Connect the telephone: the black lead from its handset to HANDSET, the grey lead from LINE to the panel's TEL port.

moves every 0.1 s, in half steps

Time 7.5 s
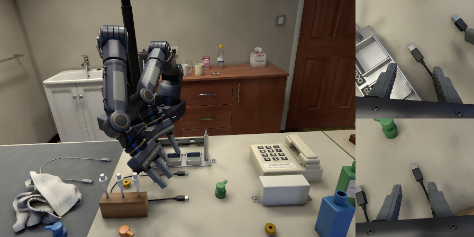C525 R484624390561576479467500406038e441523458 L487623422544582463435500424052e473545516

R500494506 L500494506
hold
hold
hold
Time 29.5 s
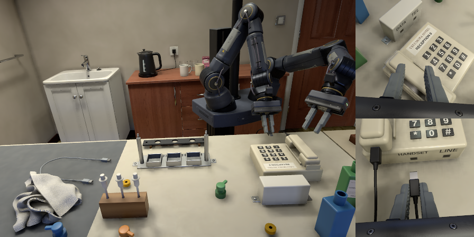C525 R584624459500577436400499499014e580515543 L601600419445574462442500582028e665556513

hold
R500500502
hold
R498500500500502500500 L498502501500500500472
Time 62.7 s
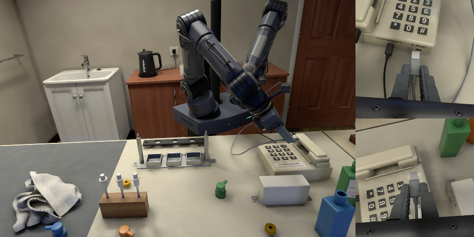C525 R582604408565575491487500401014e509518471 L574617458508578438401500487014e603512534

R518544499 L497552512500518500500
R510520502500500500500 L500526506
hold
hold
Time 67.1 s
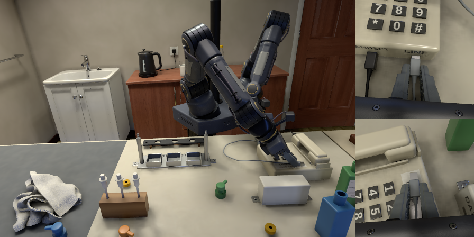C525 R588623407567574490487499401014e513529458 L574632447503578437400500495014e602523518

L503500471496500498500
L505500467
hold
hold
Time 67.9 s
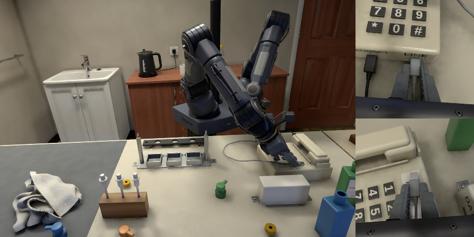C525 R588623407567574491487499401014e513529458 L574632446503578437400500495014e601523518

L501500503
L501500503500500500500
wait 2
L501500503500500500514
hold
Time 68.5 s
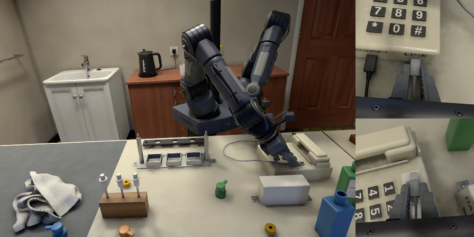C525 R588623407567574491487499401014e513529458 L574632446503577437400500495014e602523518

hold
hold
hold
L502498501
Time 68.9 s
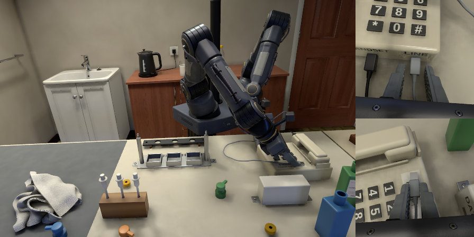C525 R588623407567574491487499401014e513529458 L574632447503577437400500495028e602523518

R503530503
R503510503 L501498503
R500484504 L502494505
R491446505 L501488509
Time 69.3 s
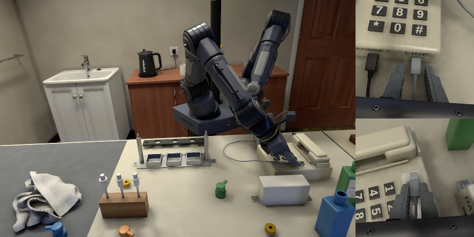C525 R588622407566575492487500401014e514528460 L575632447503578437400500495028e602522519

R481416505499504502500 L501484513
R474440506500516500500 L498484516500500500500
R475478503500530500500 L499484517
R478504500500536500500 L502484516
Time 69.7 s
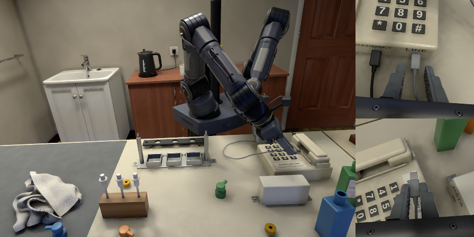C525 R583612407563575482473500404014e511520468 L575628450503578437400500495028e602520522

R481510499499538502500 L503482519
R481512499499538502500 L502478522
R480512500500536500500 L502478522
R480512500500536500500 L503478523
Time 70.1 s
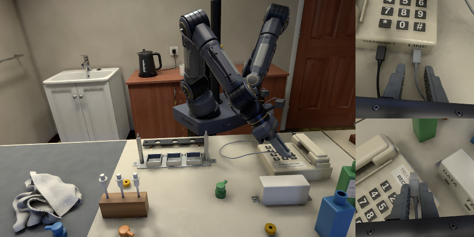C525 R578615406556575466448500415014e511517472 L575624454503578437400500495028e603516527

R478512500500538500500 L504478526
R480510500498538499500 L504476526
R480512500500536500500 L505478524
R480512502499536502500 L507478525
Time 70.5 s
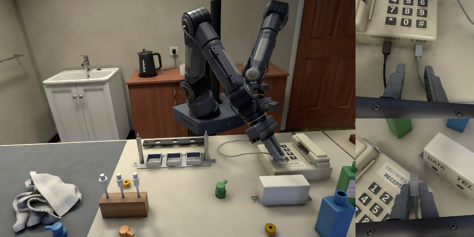C525 R574617406545575452427500432014e514515475 L576619459503577437400500495028e604513533

R480512502499536502500 L507480525
R478512502500538500500 L506480526
R478510502500538500500 L506480526
R478510502500536500500 L507480525
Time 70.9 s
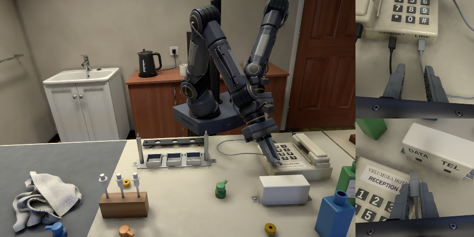C525 R569620406530575442411500454014e521514478 L577615464503577437400500495028e606510539

R477512503499536502500e555500519 L508482523
R477512503499538502500e559502520 L505484519
R477512503500538500500e559504520 L505484519
R474512504500538500500 L504486517
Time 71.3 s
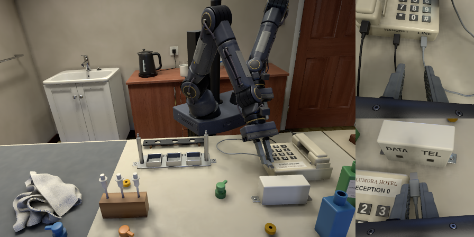C525 R564622406513575436402500480014e532514482 L579612468503578437400500495028e608508545

R477514503500536500500 L503488514
R482522492499530502500 L504490512
R486530481500522500500 L504492512
R492530473500512500500 L502494510
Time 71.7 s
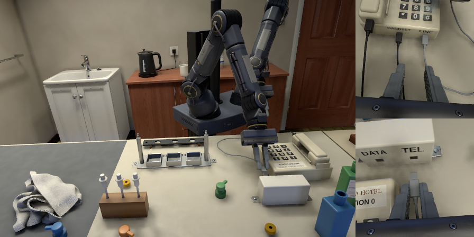C525 R561628403500576435400500499014e541517482 L579610470503578437400500495028e610507549

R496522472 L500494506
R499512482
R500502494
hold
R501498503
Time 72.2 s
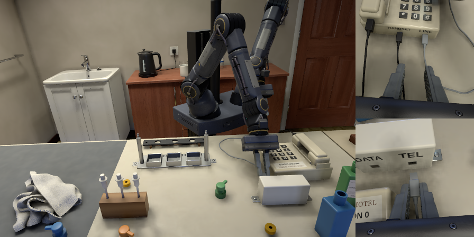C525 R561630400500575434400500500014e543520478 L579609470503578437400500495028e610506550

L501500503
hold
R499500497
R499500487 L499498502
R501500481
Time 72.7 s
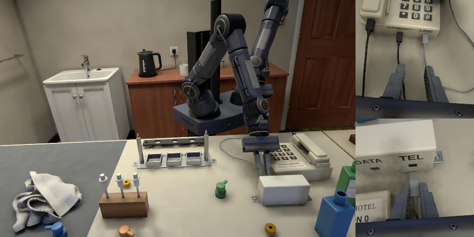C525 R561630398500576434400500500014e544521478 L579609471503578437400500495028e610506550

R501500483
R499498487
R499498487
R499498491
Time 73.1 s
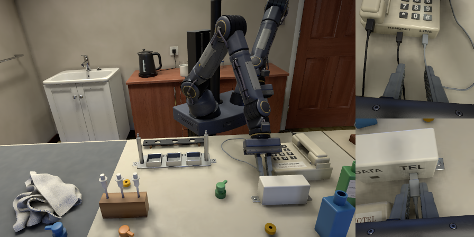C525 R561630395500575434400500500014e544522476 L579609471503578437400500495028e610506550

R501500498
R500500500
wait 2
R500500494
R500500485498498499500
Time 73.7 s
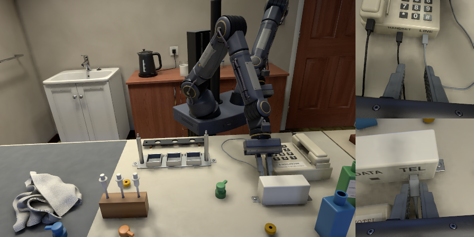C525 R561630394500575434400500500014e544522476 L579609471503578437400500495028e610506550

R500500480
R500500478498500499500
R500500474
R501500472496500500500
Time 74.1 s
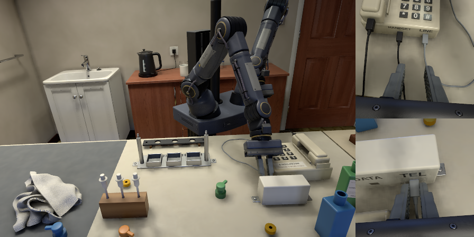C525 R561630392500575434400500499014e544523474 L579609471503577437400500495028e610506550

R500498474
hold
hold
R501498483
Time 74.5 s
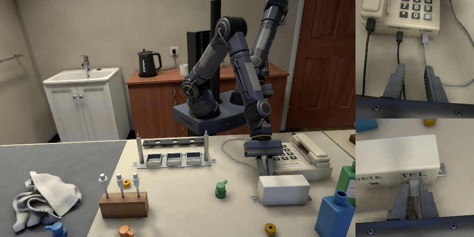C525 R561630392500575434400500499014e544524474 L579609471503577437400500495028e610506550

R499498491498500499500
R500498500
R500498504500500500500
R500498506
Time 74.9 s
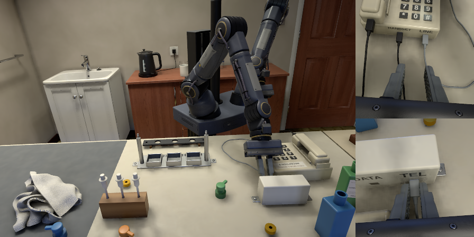C525 R561630392500575434400500499014e544523475 L579609470503578437400500495028e610507550

hold
hold
R500498504500500500514
hold
hold
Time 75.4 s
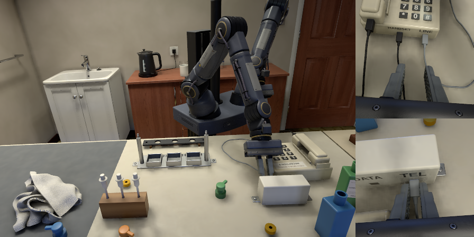C525 R561630392500575434400500499014e544523475 L579609470503578437400500495028e610506550

hold
R500498506
hold
R498496504
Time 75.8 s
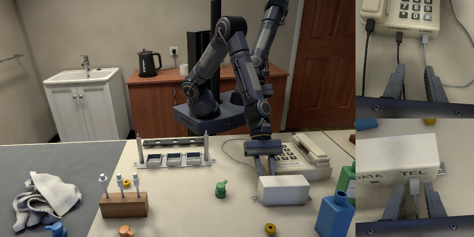C525 R561630393500575434400500499028e544523475 L579609471503578437400500495028e610506550

R498484514
R499466528
R500442541
R500426548
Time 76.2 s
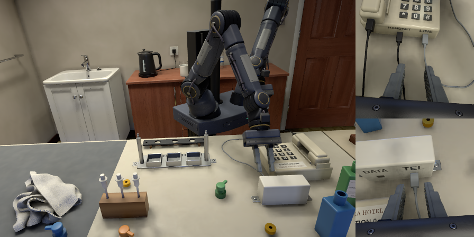C525 R561622399500575434400500499028e539518480 L579609470503578437400500495028e610506550

R500418548
R498422540
R498438530
R500456520
